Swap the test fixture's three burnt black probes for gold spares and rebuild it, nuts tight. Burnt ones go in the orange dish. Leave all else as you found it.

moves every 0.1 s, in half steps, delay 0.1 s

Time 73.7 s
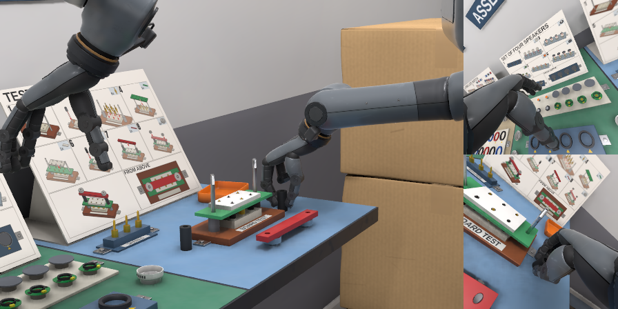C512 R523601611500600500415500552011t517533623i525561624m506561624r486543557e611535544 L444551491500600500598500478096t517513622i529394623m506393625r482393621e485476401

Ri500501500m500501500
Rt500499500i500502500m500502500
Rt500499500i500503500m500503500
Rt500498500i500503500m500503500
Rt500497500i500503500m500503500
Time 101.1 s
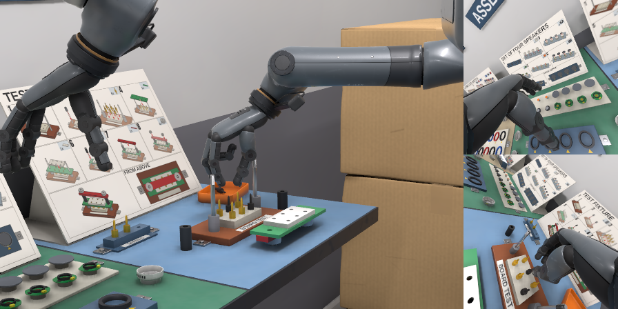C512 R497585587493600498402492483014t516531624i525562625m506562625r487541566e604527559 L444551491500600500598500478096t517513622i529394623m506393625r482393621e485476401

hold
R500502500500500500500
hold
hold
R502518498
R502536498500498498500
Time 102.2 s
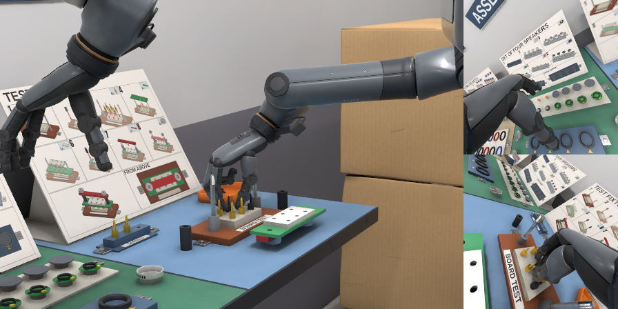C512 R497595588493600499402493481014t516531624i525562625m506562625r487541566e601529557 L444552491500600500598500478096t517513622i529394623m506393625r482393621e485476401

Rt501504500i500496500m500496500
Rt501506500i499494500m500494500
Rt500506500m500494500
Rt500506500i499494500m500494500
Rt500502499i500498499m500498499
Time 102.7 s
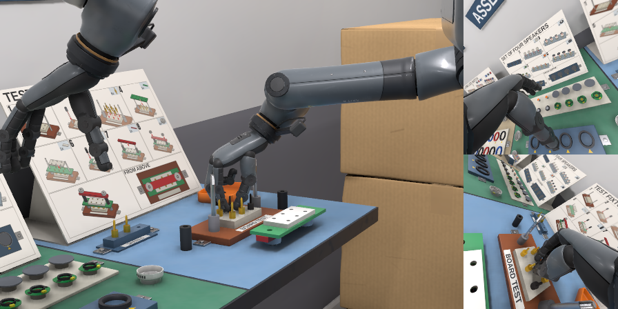C512 R497595588493600499402493481005t517536624i524557625m506558626r487541566e601529557 L444552491500600500598500478096t517513622i529394623m506393625r482393621e485476401

Rt501506498i500497499m500496498r500500499
Rt501510496i500496498m500495496r500500497
Rt501512496m500494497
Ri500494498m500494497r500500497
Rt500507498i500496499m500495498r500500497
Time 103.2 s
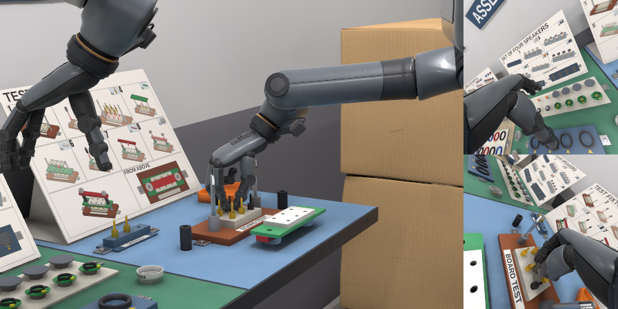C512 R497595588493600499402493481002t517538623i524556625m506557625r487541564e601529557 L444552491500600500598500478096t517513622i529394623m506393625r482393621e485476401

hold
Rr500500497
Rr500500497
hold
hold
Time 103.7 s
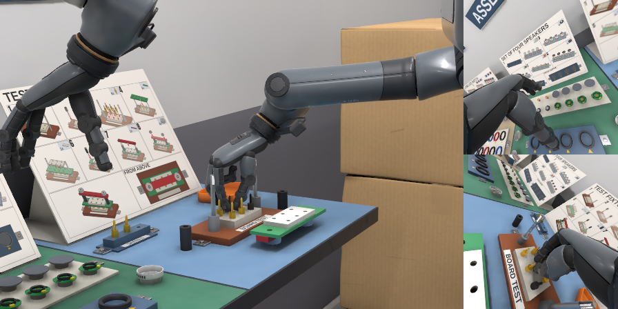C512 R497595587493600499402493481002t517537624i524555625m506557625r487541559e601529557 L444552491500600500598500478096t517513622i529394623m506393625r482393621e485476401

R500482500r500501498
R500464502
R500452512502500502500
R498450526506500503500
R496462550509498506500
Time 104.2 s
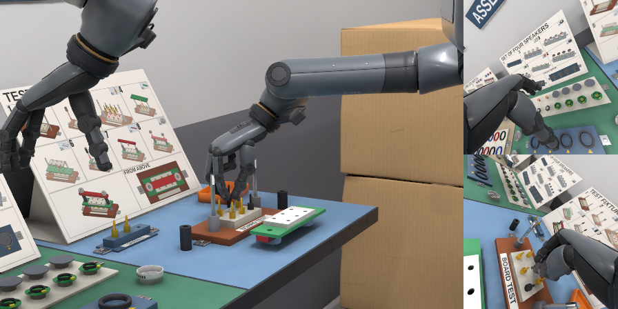C512 R497587589492600500402492481002t517537624i524555625m506557625r487542557e603526560 L444551491500600500598500478096t517513622i529394623m506393625r482393621e485476401

R494476576515498510500
R492490590516498513500
R491496592518498513500
R493500592518498513500
R493502590518498513500t500509497i500495498r500501499
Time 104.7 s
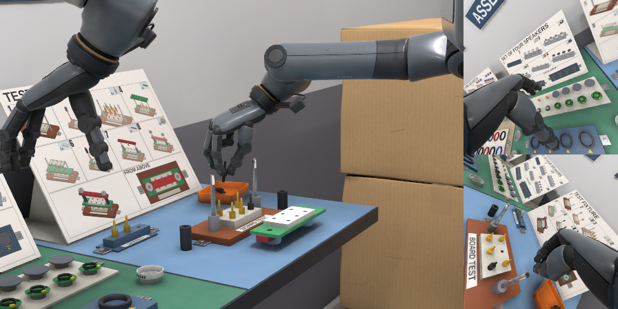C512 R495583612482597514404485478002t517537624i524555625m506557625r487542557e596524564 L444552491500600500598500478096t517513622i529394623m506393625r482393621e485476401

R492506590518498513500t500510497m500494498
R493514590518498511500t500511497
R493528582516498511500m500494497
R493540568515498508500
R495546542509500506500m500493497
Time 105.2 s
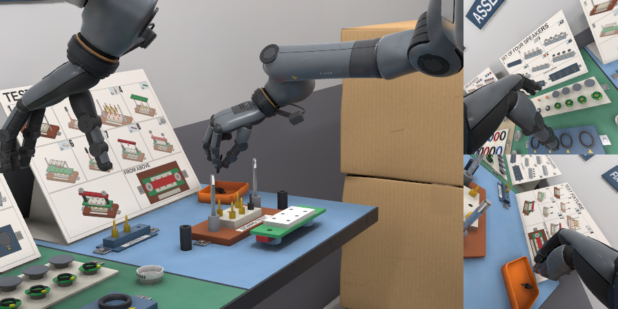C512 R492588636471592528406478473002t517537624i524555625m506557625r486543556e578522567 L444551491500600500598500478096t517513622i529394623m506393625r482393621e485476401

R499548516
R502542502
R500532498502500500500
R500518498t500507498i500497499m500495498
hold
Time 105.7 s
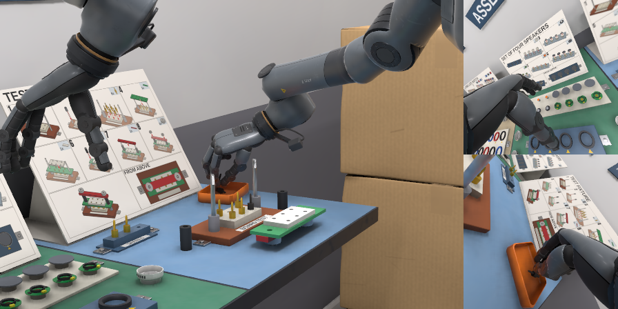C512 R492598640469590531407477472002t517537624i524555625m506557625r486543556e566519566 L444551491500600500598500478096t517513622i529394623m506393625r482393621e485476401

hold
R502500500r500500501
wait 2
Rt500506498m500496498
Rt500502500i500499500m500499500
Rt500499500i500501500m500501500
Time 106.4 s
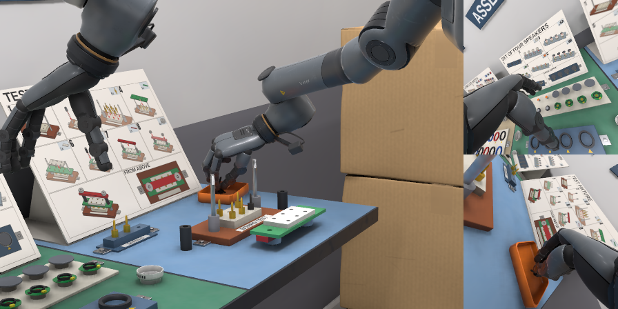C512 R492599640469590531407477472002t517537624i524555625m506557625r486543557e566519566 L444552491500600500598500478096t517513622i529394623m506393625r482393621e485476401

Rt500499500i500501500m500501500
Rt500498500i500502500m500502500
Rt500498500i500503500m500502500
Rt500494500i501507500m500506500r500499501
Rm500505499r500499505
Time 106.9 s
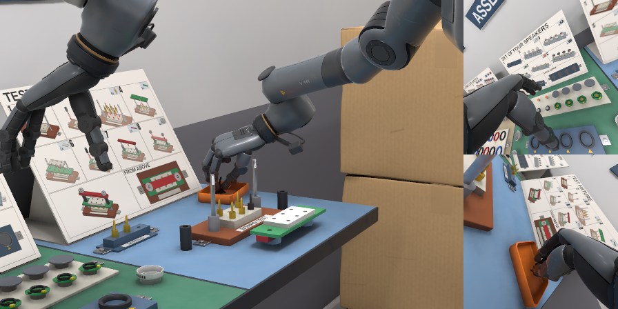C512 R492599640469590531407477472008t517534624i524558625m506560626r486543557e566519566 L444552491500600500598500478096t517513622i529394623m506393625r482393621e485476401

Rt500497499m500503499r500498506
Rr500498506
R500498500t500499500i500501500r500499505
R507488495t500498500i500502500m500502500
R514474488i500502500
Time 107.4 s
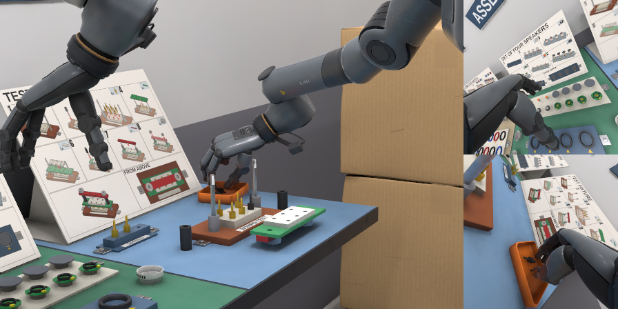C512 R492598640469590531407477472017t517530624i525564625m506564625r487540565e569521566 L444552491500600500598500478096t517513622i529394623m506393625r482393621e485476401

R515460484r500500501
R507450481500500500500t500499500
R487454466496500497500
R467464444491500494500t500503500i500497500m500497500
R449474427489502492500t501504499m500498499
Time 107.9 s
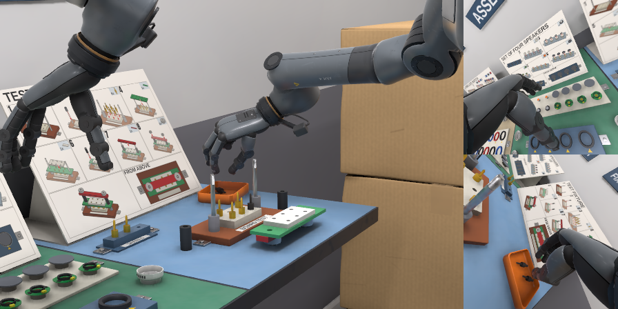C512 R492587633471591529406479472021t517528624i525565625m506566625r487540566e585524565 L444551491500600500598500478096t517513622i529394623m506393625r482393621e485476401

R443482416489502492500t500502500m500497500 L498500498
R442490409487502492500t500503499i500498499m500498499
R446494410485502492500t500506499i500497499m500497499r500500498 L502500500
R444496410485502492500t501500500i500499500m500499500r500500501
R441498411487502492500t500502500i500498500m500499500r500500499
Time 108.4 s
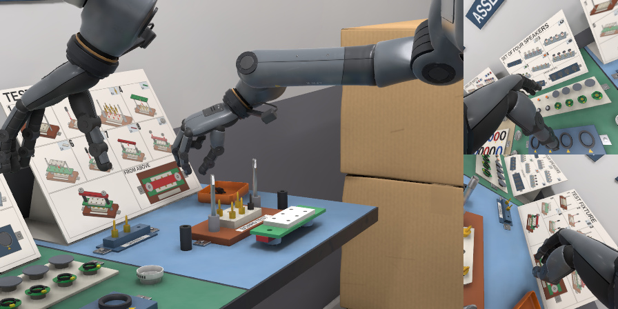C512 R477584609479596518404484477010t517534623i525561624m506561624r487540566e583527562 L444551491500600500598500478096t517513622i529394623m506393625r482393621e485476401

R441500411487502490500t500497501i500502501m500501501r500500501
R443500412487502490500
R444502410485502492500i500502500
R443506412487502492500
R447510416487502492500
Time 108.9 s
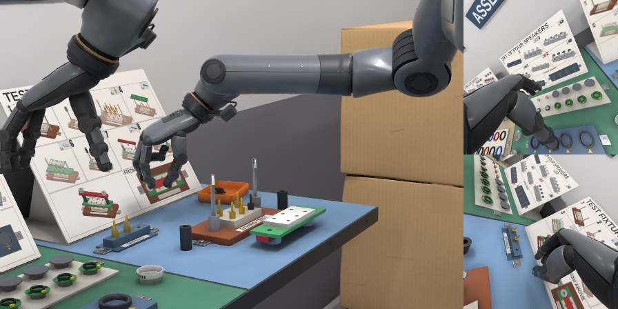C512 R462584584488599506403490480013t517532623i525562625m506562625r487540566e572531557 L444552491500600500598500478096t517513622i529394623m506393625r482393621e485476401

R453514426489502492500
R466518446493500495500
R481518469496500497500
R494512487498500500500
hold
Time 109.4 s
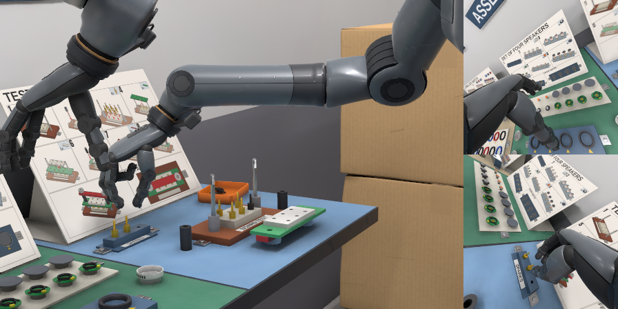C512 R453589568494600499402494482014t517532624i525562624m506562625r487540566e564533552 L444552491500600500598500478096t517513622i529394623m506393625r482393621e485476401

hold
hold
R498518500
R496536499
R498542500500500502500
